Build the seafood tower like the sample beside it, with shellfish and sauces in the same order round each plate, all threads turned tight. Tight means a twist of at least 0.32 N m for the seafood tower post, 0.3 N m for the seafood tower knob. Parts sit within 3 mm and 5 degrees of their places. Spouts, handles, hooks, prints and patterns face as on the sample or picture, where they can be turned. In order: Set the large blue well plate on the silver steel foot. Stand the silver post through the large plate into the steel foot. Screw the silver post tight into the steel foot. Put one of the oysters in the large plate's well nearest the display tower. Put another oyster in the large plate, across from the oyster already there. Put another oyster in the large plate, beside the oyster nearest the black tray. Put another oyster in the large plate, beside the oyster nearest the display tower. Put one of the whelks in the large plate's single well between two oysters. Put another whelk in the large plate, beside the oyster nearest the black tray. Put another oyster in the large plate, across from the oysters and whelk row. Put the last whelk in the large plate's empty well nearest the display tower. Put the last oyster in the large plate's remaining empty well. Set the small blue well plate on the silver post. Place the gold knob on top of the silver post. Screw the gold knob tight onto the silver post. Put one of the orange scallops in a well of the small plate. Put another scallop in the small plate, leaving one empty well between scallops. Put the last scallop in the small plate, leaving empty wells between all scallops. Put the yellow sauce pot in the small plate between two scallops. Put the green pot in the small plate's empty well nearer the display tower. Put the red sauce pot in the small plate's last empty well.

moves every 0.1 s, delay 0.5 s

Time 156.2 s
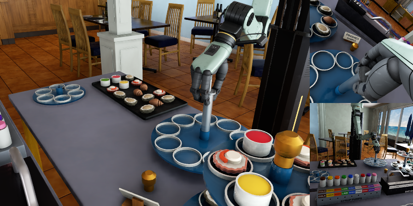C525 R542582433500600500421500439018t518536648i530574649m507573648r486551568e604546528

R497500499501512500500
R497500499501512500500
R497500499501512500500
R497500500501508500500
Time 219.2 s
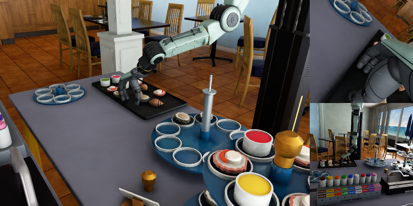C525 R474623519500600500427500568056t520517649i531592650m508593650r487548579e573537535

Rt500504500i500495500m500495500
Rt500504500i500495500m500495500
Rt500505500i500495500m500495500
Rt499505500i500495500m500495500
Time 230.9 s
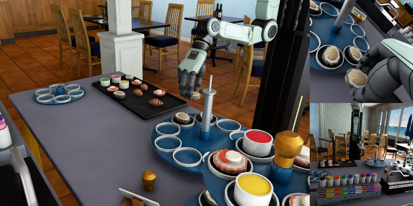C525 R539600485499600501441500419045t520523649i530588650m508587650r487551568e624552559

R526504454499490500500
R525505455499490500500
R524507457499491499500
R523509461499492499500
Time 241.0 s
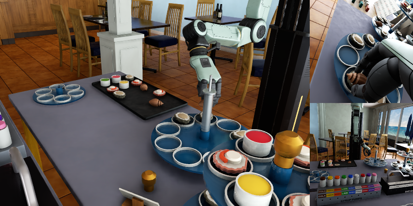C525 R552602468499600501530501405027t520530649i531575650m508579650r487552568e607550546

R502514497
R500508500
hold
hold
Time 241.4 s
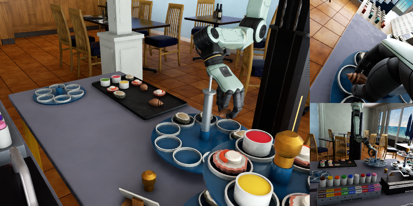C525 R565605454500600500551501414027t520530649i531575650m508579650r487552568e604549539

hold
R500501500t501507499i500497499m500497499
R499502499t500499500i500499500m500499500
Ri500501500m500501500
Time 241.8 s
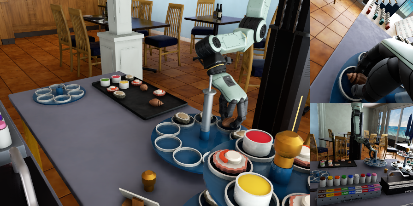C525 R567611452500600500554500416027t520530649i531575650m508579650r487552568e604549538

hold
Rt500500499i500502500m500502500
R500499500t500499500
R500493500t500495500i500505500m500505500r500500501
R500486501t500493500i500511500m500508500r500498505
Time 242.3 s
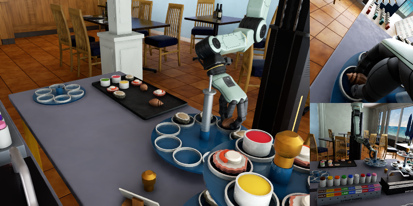C525 R567612452500600500554500416028t520529649i531575650m508579650r487552568e604549538

R499483502500503500500t500491500i500514500m500510500r500499506
R497483504500507500500t500495500r500499506
R494486507500511499500t500498500m500504500r500499506
R491489510500515499500r500498505
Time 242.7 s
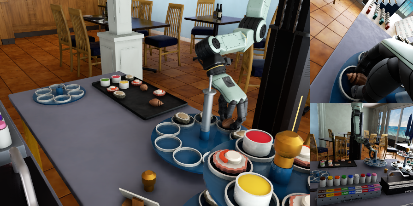C525 R566612452500600500554500416032t520528649i531577650m508581650r487552568e604549538

R489491511501518500500t500501500r500498504
R490493510501518500500
R490495510500518500500
R490496510500518501500
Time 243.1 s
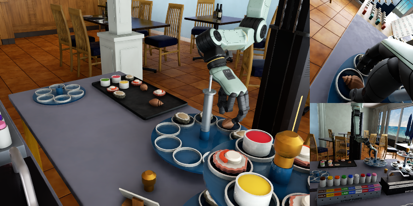C525 R566605452499600499550500413052t519520649i531590650m508591650r487551574e605549540

R490495511500518501500
R489495511500518500500
R490497511500518500500
R490497510500518500500
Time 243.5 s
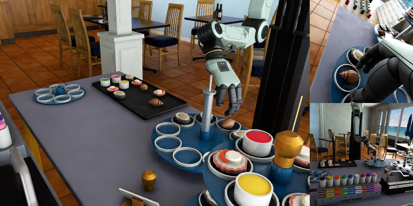C525 R562600457500600500526500403053t519520649i531592650m508592650r487548579e609551545

R490498510500518500500
R490498510500518501500
R490499510501518501500
R490499510501518500500
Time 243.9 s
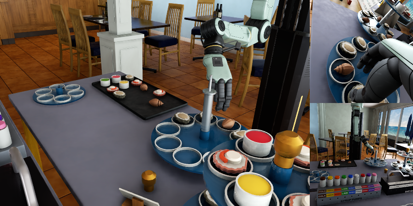C525 R557598462500600500498500400052t519520649i531592650m508592650r487548579e614552551

R490500511500518500500
R489501511500518501500
R489501510500518501500
R490501510500518500500
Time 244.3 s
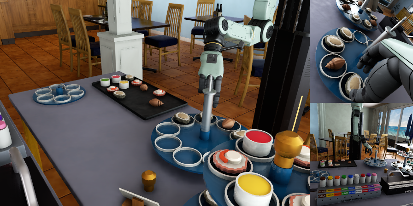C525 R552597466500600499470499405052t519520649i531592650m508592650r487548579e619552555

R490501510501518500500
R490502510501518500500
R490503510500518501500
R490503511500518501500
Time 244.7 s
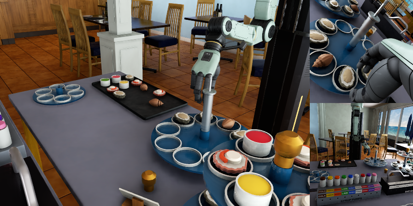C525 R547597471500600500444500417052t519520649i531592650m508592650r487548579e622552558

R490503511500518500500
R490503510501518500500
R490503510501517500500
R489503510500518500500
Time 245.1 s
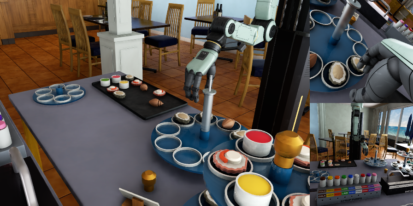C525 R543598476501600500423500436052t519520649i531592650m508592650r487548579e623552559

R490503510500518500500
R490503510501518500500
R490503510501518501500
R490503510500518501500
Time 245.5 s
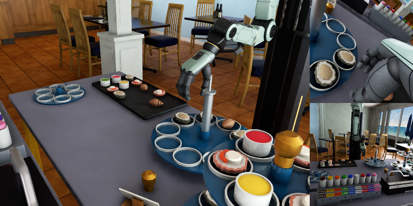C525 R539599480500600499410500457052t519520649i531592650m508592650r487548579e623552559

R490503510500518500500
R490504510501518500500
R489503510501518500500
R489503510500518500500
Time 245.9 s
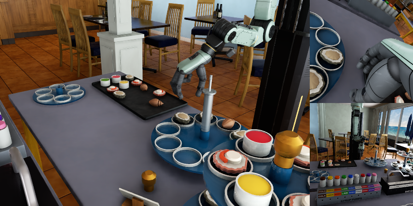C525 R534600485501600499401500487052t519520649i531592650m508592650r487548579e621552557

R490503511500518500500
R490503511501518500500
R490503510501518500500
R489503510500518500500
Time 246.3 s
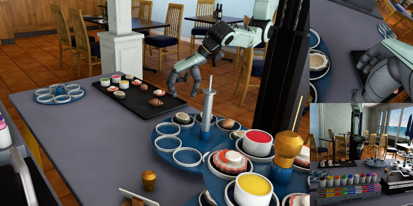C525 R529602490500600500401500516052t519520649i531592650m508592650r487548579e618552553

R489503510500518500500
R490503510500517500500
R490503510500517500500
R490503511501518500500
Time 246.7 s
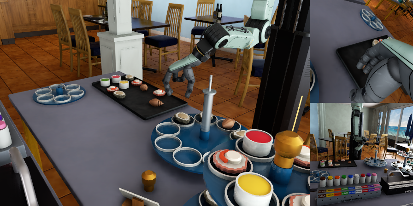C525 R524603495500600500410500543052t519520649i531592650m508592650r487548579e613551548

R489503510501518500500
R489503510500518500500
R490503511500518499500
R490503510500518499500
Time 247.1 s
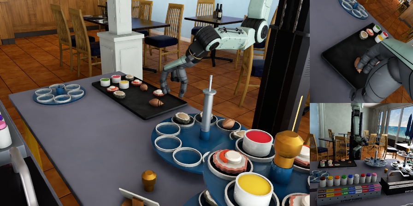C525 R520605499500600499425500566052t519520649i531592650m508592650r487548579e607550543

R489502510500518500500
R490503510501518500500
R490503511501518500500
R489503510500518500500
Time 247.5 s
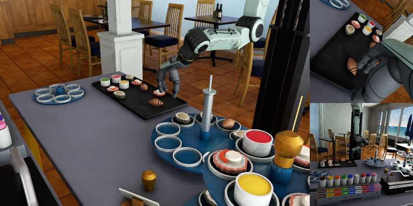C525 R515606504499600499446500584052t519520649i531592650m508592650r487548579e600548538

R489503510500518500500
R490504510500518500500
R491506510500517500500
R492507509500515500500
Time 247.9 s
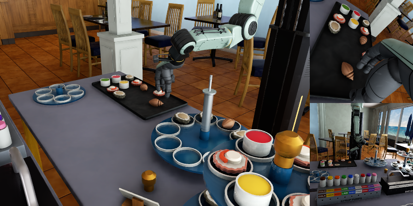C525 R510608509500600500472500596052t519520649i531592650m508592650r487548579e591544533

R494509506500510500500
R496509503500506500500
R499506502
hold
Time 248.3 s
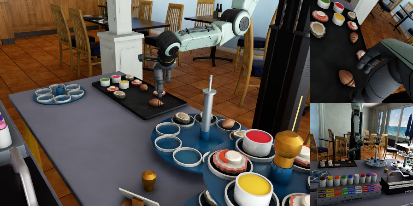C525 R506610513500600500501500600052t519520649i531592650m508592650r487548579e581539530

R500500500
hold
Rt500502500i500497500m500498500
R500504500500498500500t500505500i500494500m500495500
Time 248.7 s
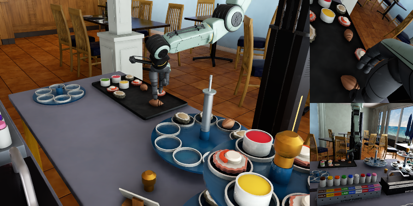C525 R503614516500600500518500598052t519520649i531592650m508592650r487548579e573535528

R501510500500497500500t500505500m500495500
R501514500500498500500t500505500i500494500m500495500
R500515499500499500500t500504500i500494500m500495500
R500514499t500504500i500494500m500495500
